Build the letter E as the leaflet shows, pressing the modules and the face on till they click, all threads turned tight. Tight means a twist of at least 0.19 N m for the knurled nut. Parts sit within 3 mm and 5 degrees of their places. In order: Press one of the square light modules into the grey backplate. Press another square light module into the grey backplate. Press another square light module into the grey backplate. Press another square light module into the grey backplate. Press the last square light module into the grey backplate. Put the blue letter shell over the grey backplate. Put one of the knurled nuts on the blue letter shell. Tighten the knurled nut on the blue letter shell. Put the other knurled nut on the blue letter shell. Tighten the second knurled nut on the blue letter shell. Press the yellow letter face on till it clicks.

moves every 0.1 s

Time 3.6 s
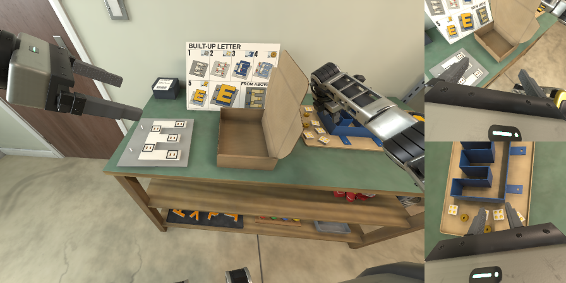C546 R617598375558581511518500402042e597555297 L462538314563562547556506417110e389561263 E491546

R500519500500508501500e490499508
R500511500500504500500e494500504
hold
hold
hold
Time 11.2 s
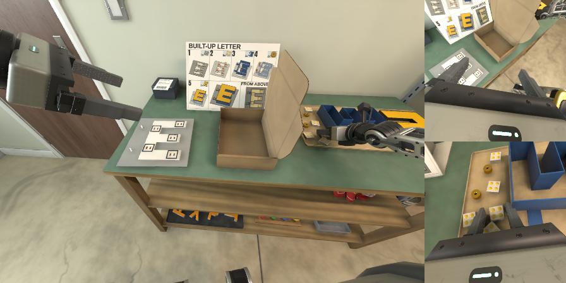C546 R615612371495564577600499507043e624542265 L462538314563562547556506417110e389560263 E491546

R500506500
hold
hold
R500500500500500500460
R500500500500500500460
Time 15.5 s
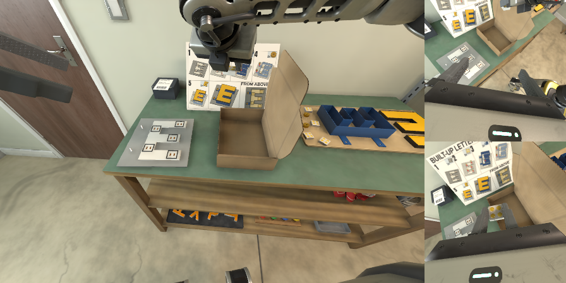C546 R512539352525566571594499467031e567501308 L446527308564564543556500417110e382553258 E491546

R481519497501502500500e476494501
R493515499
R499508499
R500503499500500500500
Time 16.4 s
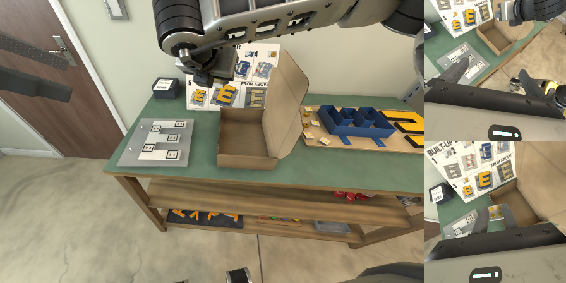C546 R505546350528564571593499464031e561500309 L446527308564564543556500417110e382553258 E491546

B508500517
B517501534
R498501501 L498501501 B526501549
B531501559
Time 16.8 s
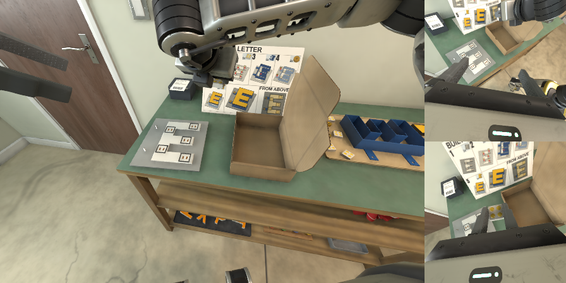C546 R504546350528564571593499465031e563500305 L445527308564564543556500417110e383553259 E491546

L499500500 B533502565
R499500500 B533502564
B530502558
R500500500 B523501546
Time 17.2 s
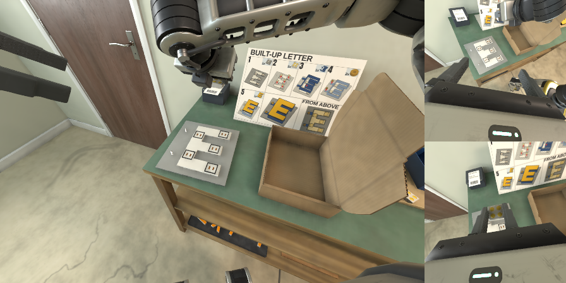C547 R504547350528565571593499464031e562500306 L445527308564564543556500417110e383553259 E491546

B515501531
R502499498 B507500514
R502499499 L502500500
L502500500
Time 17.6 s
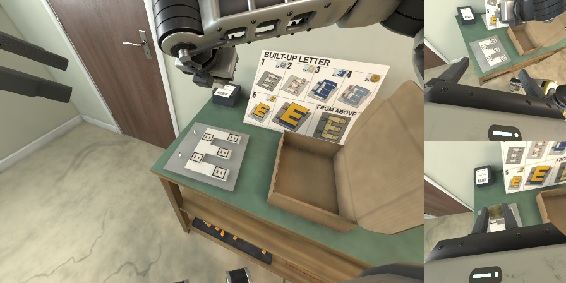C546 R505546350528564571593499464031e560500309 L446527308564564543556500417110e382553258 E491546

hold
L499500500
hold
hold
hold
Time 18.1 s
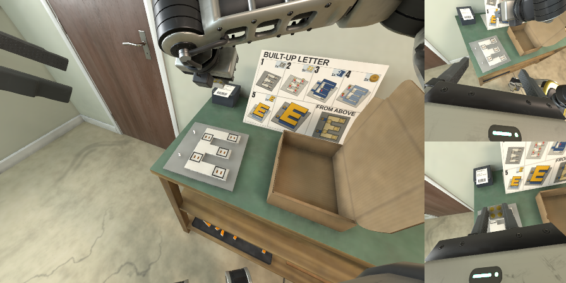C546 R504546350528564571593499464031e561500309 L445527308564564543556500417110e382553258 E491546

R499506502
R498515504
R495528508
R493538511
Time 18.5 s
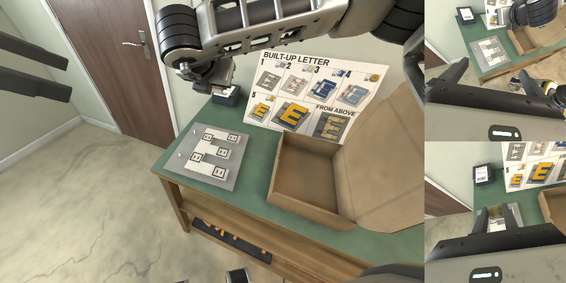C546 R503553352528564571593499464031e559504310 L445527308564564543556500417110e382553258 E491546

R492547513
R492550514
R491551514500499500500
R491551514
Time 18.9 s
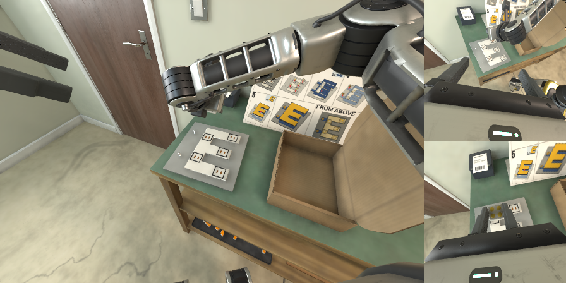C546 R500574358528564571593499464031e553516314 L445527308564564543556500417110e382553258 E491546

R491552514501499500500e483527503
R492551514
R493548512
R494543509500499501500
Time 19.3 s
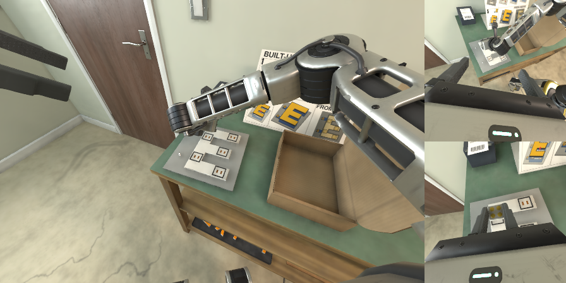C546 R496596364528564572594499465031e545529315 L445526308564564543556500417110e382552259 E491546

R497532505
R499520502
R500509500
hold
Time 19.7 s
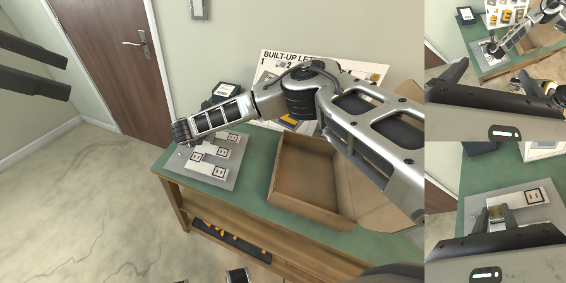C546 R496606366527564572594500466031e543535314 L445526308564564543556500417110e382552259 E491546

hold
R500500500
hold
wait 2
R499504500500500499500
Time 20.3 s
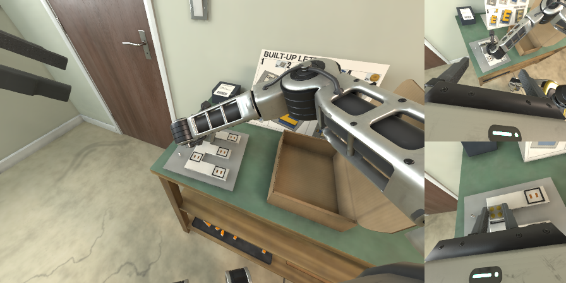C546 R496606366527564572594500466031e543535314 L445526308564564543556500417110e382552259 E491546

R499507500
R500507500
R500505500
R500505500
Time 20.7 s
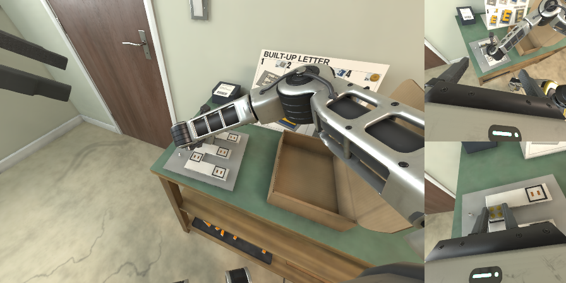C546 R495609366527564572594499466031e542537314 L445526308564564543556500417110e382552259 E491546

R500505500
R500507500
R500510500
R501513500
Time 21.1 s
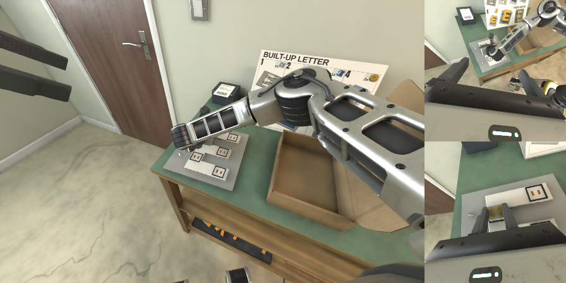C546 R495610366528562573594499465031e541539314 L445526308564564543556500417110e382553259 E491546

R501515500
R500515500
R500514500
R500508500
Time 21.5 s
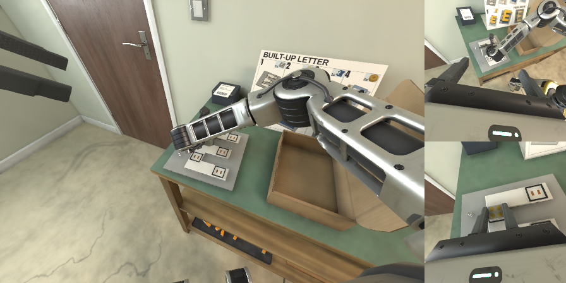C546 R495609366528562574594499465031e541539314 L445526308564564543556500417110e382553259 E491546

R500502500
R500501500
hold
R500500500
hold
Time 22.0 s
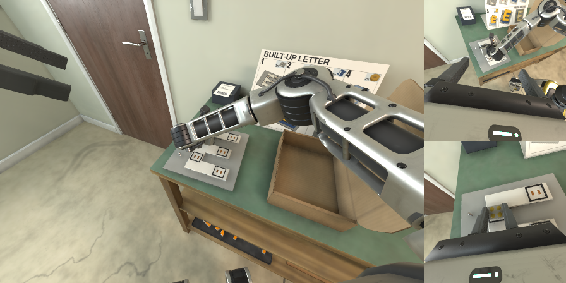C546 R495609366527563572594499465031e542538314 L445526308564564543556500417110e382552259 E491546

R500500500499500500513
hold
hold
hold
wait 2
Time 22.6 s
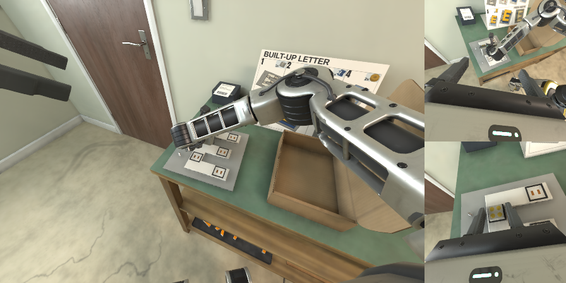C546 R495609366527564572594499465044e542538314 L445526308564564543556500417110e382552259 E491546

E492499
E468494
E435489
E406484
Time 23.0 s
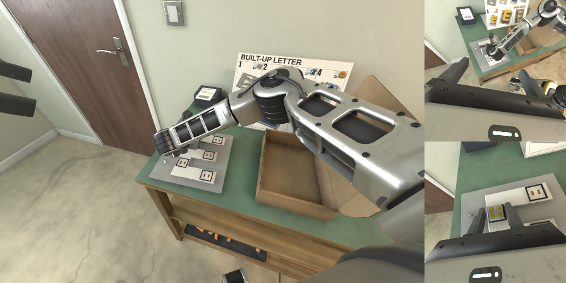C545 R480610364519564575597499476044e532539318 L437527301558564550565500424110e380553245 E484545

E392481
E398482
E424487
hold
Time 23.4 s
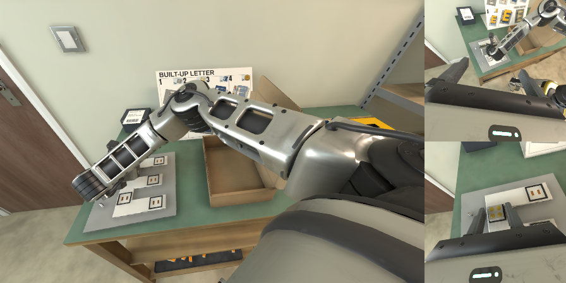C541 R422611341484564575598499522044e489540322 L412528265530564571592500461110e385555189 E458541

hold
hold
hold
hold
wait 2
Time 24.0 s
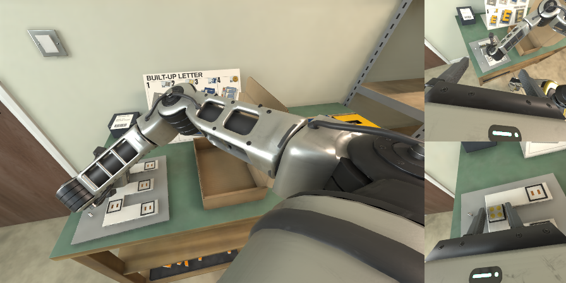C540 R418612338481564575597499526044e486540322 L410529262527564572593500464110e387555185 E456540

R500494500
R500485500499500500500
R500471500
R500459500499500500500e505472506 Le501500500
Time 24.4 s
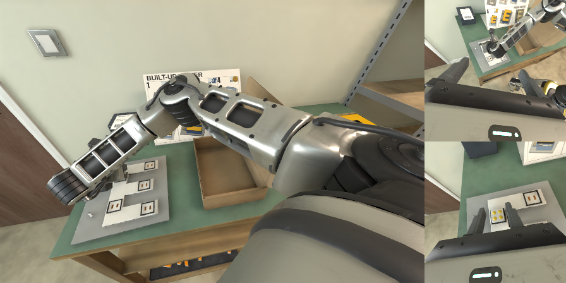C540 R418603337481565574597499526044e487536323 L410529262527564572593500464110e387555185 E456540

R500451501498501500500e507467506
R500448501498501499500
R500447500498501499500
R500446500498501499500
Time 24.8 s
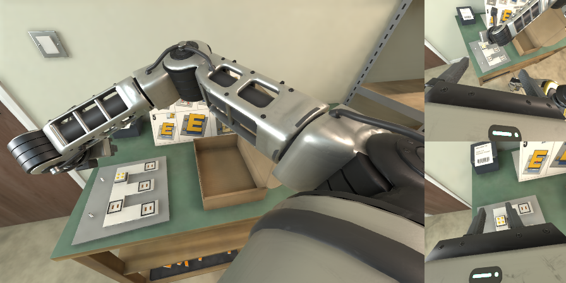C540 R418580338482567572597499525044e490523326 L410529262527564572593500464110e387556185 E456540

R502446501498501499500
R505447503498501500500
R510448506497501500500
R516450509497501499500
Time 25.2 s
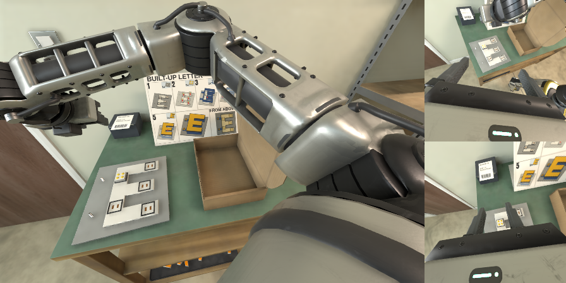C540 R422557339484570570597499523044e496511327 L410529262527564572593500464110e387556185 E456540

R523455512498502499500e526475506
R530461516498502499500
R538470519498501500500
R543478522498501500500
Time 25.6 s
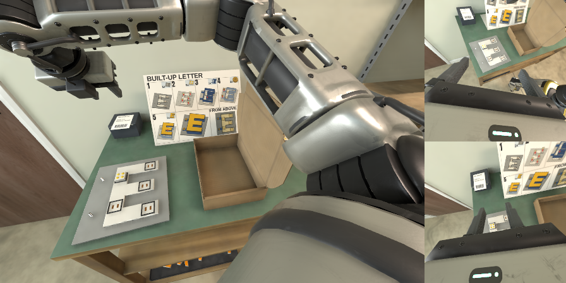C540 R436541347485572568598500522044e510503331 L410529262527564572593500464110e387555185 E456540

R546485524498502499500
R547489525498502499500
R548492525498502499500
R548493525498502499500
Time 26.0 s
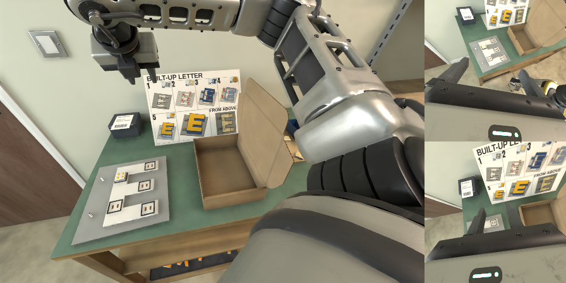C540 R457537357488574566598499519044e531503337 L410529262527564572593500464110e387555185 E456540

R547494526498501500500e548507503
R547496526497501500497e547509500
R547497527497502499497e544513499
R547498527498502499500e541515497
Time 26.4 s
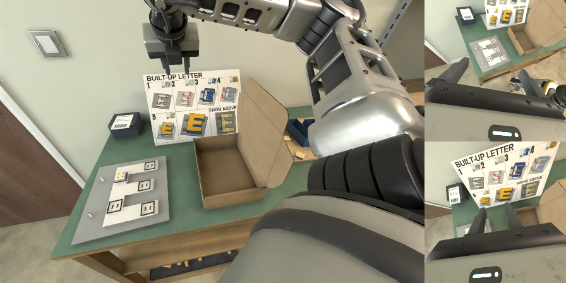C540 R477535369489577563598500518041e552507338 L410529262527564572593500464110e387555185 E456540

R547499527498501499500e540515494
R547501527498501499500
R547502527498501500500
R543503525498501500500
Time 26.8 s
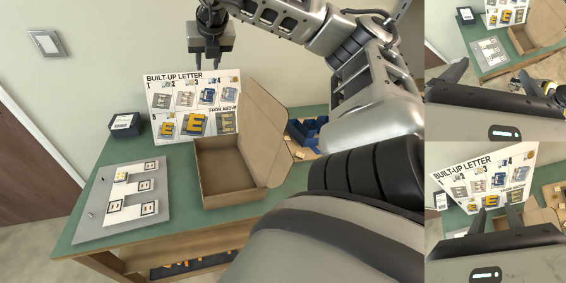C540 R498535381490579560599500517041e568515334 L410529262527564572593500464110e387555185 E456540

R527502516
R509501506
hold
hold
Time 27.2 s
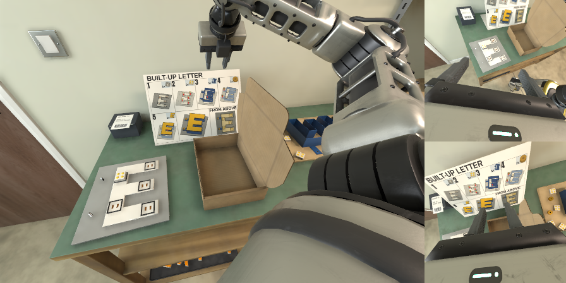C540 R503535383490579560599500516041e573518333 L410529262527564572593500464110e387555185 E456540

R520503511499501500500
R540507522498501499500
R548510526497501500500
R547510526497501500500
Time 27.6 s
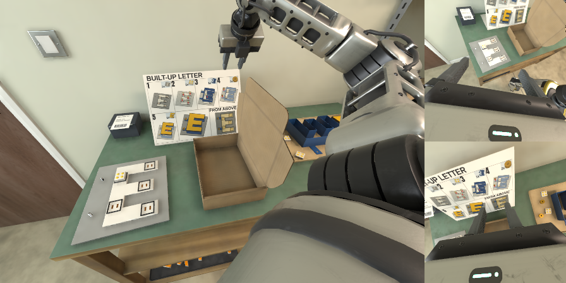C540 R519539392491581557599500515041e580524330 L410529262527564572593500464110e387555185 E456540

R546511525
R547512525498500499500
R548513524497501499500
R547514523
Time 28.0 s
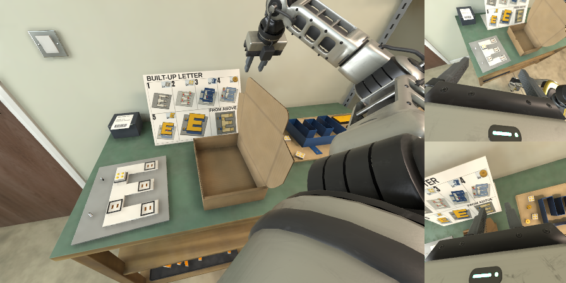C540 R539544403492584554599500514041e586529325 L410529262527564572593500464110e387555185 E456540

R547514522498501500500
R547515522497500500500
R547516521497500499500
R547518520498501499500
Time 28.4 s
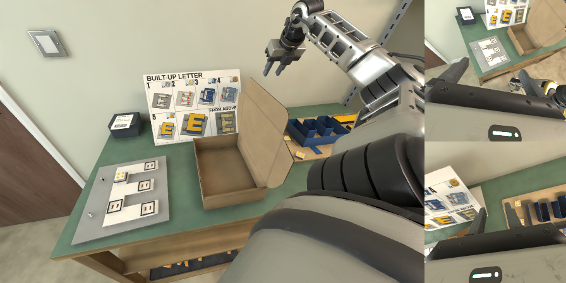C540 R560551413493586551599500514041e589532323 L410529262527564572593500464110e387555185 E456540

R545522519498501499500
R542527518498500500500
R536535515497500500500
R529542512497501499500
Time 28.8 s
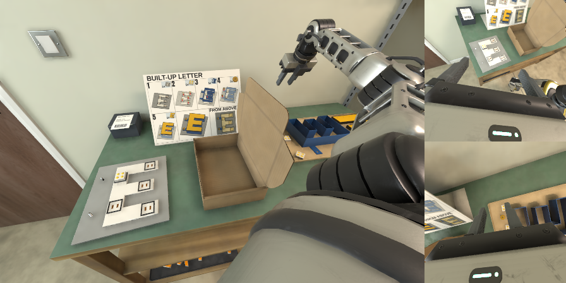C540 R577565420493588547599501514041e588532324 L410529262527564572593500464110e387555185 E456540

R520548509498501499500
R512552505498501499500
R505554502498501500500
R501553501498501500500
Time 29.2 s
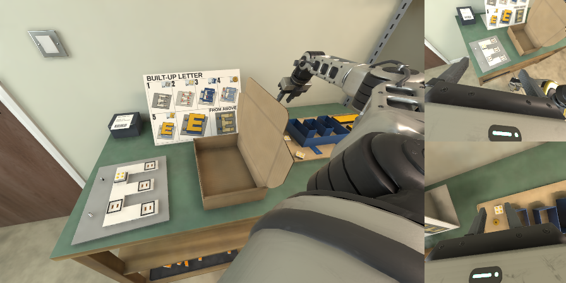C540 R582587422494590544599500512041e586533325 L410529262527564572593500464110e387555185 E456540

R500550500
R499545499499500500500
R500533499498500500500e489503509
R500520500e490501507
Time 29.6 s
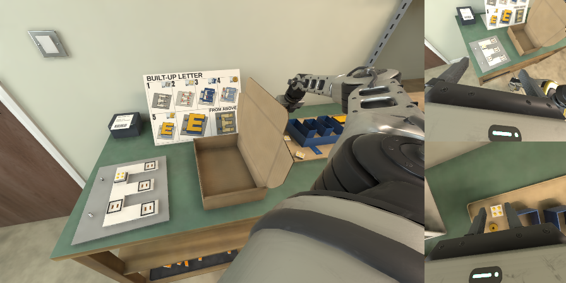C540 R582604422495591542599500512041e582535329 L410529262527564572593500464110e387555185 E456540

R499509500
hold
R500500500
hold
hold
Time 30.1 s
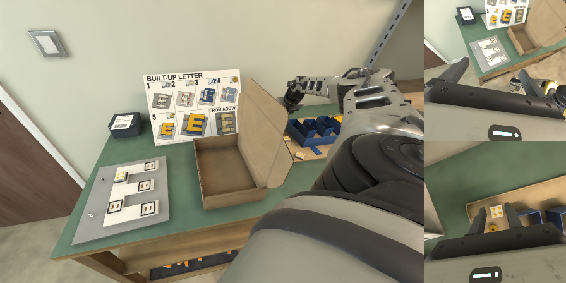C540 R582606422495591542599500512041e580535330 L410529262527564572593500464110e387555185 E456540

R499505499
R499511499
R499517499
R500519500
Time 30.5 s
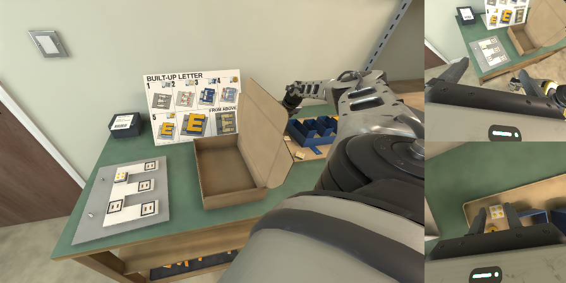C540 R582612421495591541599500512041e579536331 L410529262527564572593500464110e387555185 E456540

R500517500
R500512500
hold
R500501500
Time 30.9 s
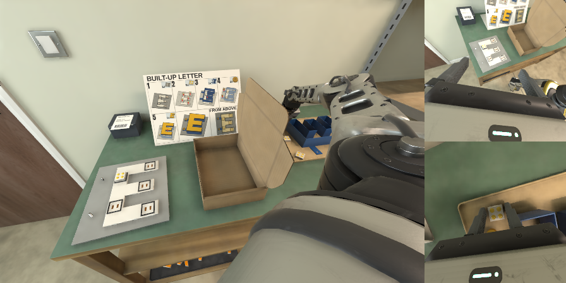C540 R582616422495591542599500512041e576539332 L410529262527564572593500464110e387555185 E456540

hold
R500500500500500499460
hold
R500500500
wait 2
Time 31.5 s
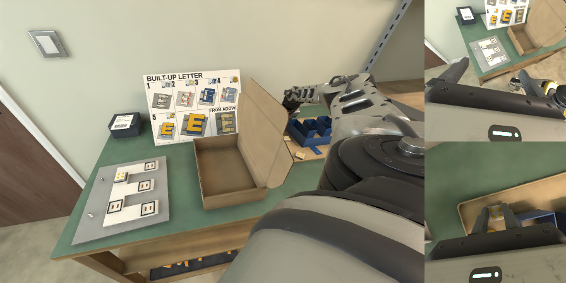C540 R582616422495591542599500512031e577539332 L410529262527564572593500464110e387555185 E456540

hold
R500494500
R500486500
R500473500500498501500
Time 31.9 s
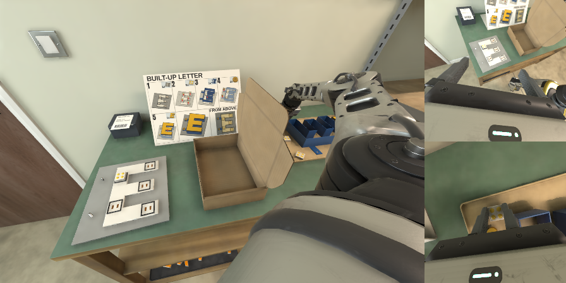C540 R582612422495591542599500512031e578537331 L410529262527564572593500464110e387555185 E456540

R500461500500496501500
R500453500500495500500
R500450500500495500500
R500448499500495500500
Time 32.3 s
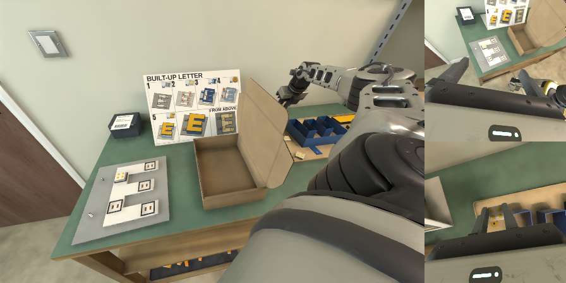C540 R582591421492591541598500519031e584533327 L410529262527564572593500464110e387555185 E456540

R499448499500495500500
R496448498500495500500
R494449496500494500500
R489450494500494500500
